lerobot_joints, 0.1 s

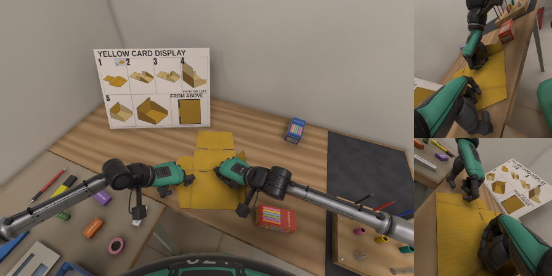R joints 22 50 -63 114 21 -32 23, 373 -57 -1, 15 13 -98, 67 72 20, 0, tips 17 39 105, 19 56 108, 6 43 74, -10 40 66, -22 39 60. L joints 12 53 -47 117 57 -41 -23, 338 92 8, 4 -9 -99, -44 89 -10, 26, tips 16 -19 107, 16 -75 108, 6 -43 75, -10 -40 66, -21 -39 60. Torso joints 344. Base. Head 0 49. Camera 93 0 575, 63 0 -78, 0 -100 0
{"right_j1.pos": 22.2, "right_j2.pos": 50.2, "right_j3.pos": -63.3, "right_j4.pos": 114.4, "right_j5.pos": 21.4, "right_j6.pos": -32.4, "right_j7.pos": 23.1, "right_grip.pos": 0, "right_thumb_x.pos": 16.9, "right_thumb_y.pos": 39.4, "right_thumb_z.pos": 105.1, "right_index_x.pos": 18.6, "right_index_y.pos": 55.8, "right_index_z.pos": 107.7, "right_middle_x.pos": 6.4, "right_middle_y.pos": 43.5, "right_middle_z.pos": 74.1, "right_ring_x.pos": -10.1, "right_ring_y.pos": 40.0, "right_ring_z.pos": 66.2, "right_little_x.pos": -21.5, "right_little_y.pos": 39.2, "right_little_z.pos": 59.5, "left_j1.pos": 11.9, "left_j2.pos": 52.9, "left_j3.pos": -46.9, "left_j4.pos": 116.6, "left_j5.pos": 57.3, "left_j6.pos": -40.9, "left_j7.pos": -22.5, "left_grip.pos": 27, "left_thumb_x.pos": 16.4, "left_thumb_y.pos": -18.6, "left_thumb_z.pos": 106.6, "left_index_x.pos": 16.2, "left_index_y.pos": -75.1, "left_index_z.pos": 107.7, "left_middle_x.pos": 6.3, "left_middle_y.pos": -43.4, "left_middle_z.pos": 74.5, "left_ring_x.pos": -9.8, "left_ring_y.pos": -40.0, "left_ring_z.pos": 66.0, "left_little_x.pos": -21.4, "left_little_y.pos": -39.2, "left_little_z.pos": 60.0, "t1.pos": 343.6, "forward.pos": 0.0, "left.pos": 0.0, "turn_left.pos": 0.0, "pan.pos": 0.0, "tilt.pos": 48.8}

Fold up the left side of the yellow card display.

{"right_j1.pos": 21.6, "right_j2.pos": 49.4, "right_j3.pos": -63.5, "right_j4.pos": 112.6, "right_j5.pos": 20.6, "right_j6.pos": -30.9, "right_j7.pos": 23.0, "right_grip.pos": 0, "right_thumb_x.pos": 18.9, "right_thumb_y.pos": 37.4, "right_thumb_z.pos": 108.1, "right_index_x.pos": 18.2, "right_index_y.pos": 56.0, "right_index_z.pos": 107.8, "right_middle_x.pos": 6.3, "right_middle_y.pos": 43.4, "right_middle_z.pos": 74.1, "right_ring_x.pos": -10.0, "right_ring_y.pos": 40.1, "right_ring_z.pos": 65.4, "right_little_x.pos": -20.7, "right_little_y.pos": 39.2, "right_little_z.pos": 59.0, "left_j1.pos": 12.0, "left_j2.pos": 52.6, "left_j3.pos": -47.0, "left_j4.pos": 116.2, "left_j5.pos": 57.3, "left_j6.pos": -40.8, "left_j7.pos": -22.7, "left_grip.pos": 27, "left_thumb_x.pos": 16.4, "left_thumb_y.pos": -18.5, "left_thumb_z.pos": 106.7, "left_index_x.pos": 16.1, "left_index_y.pos": -75.2, "left_index_z.pos": 107.6, "left_middle_x.pos": 6.1, "left_middle_y.pos": -43.5, "left_middle_z.pos": 74.0, "left_ring_x.pos": -10.1, "left_ring_y.pos": -40.0, "left_ring_z.pos": 66.2, "left_little_x.pos": -21.0, "left_little_y.pos": -39.2, "left_little_z.pos": 59.8, "t1.pos": 343.2, "forward.pos": 0.0, "left.pos": 0.1, "turn_left.pos": 0.0, "pan.pos": 0.0, "tilt.pos": 48.7}
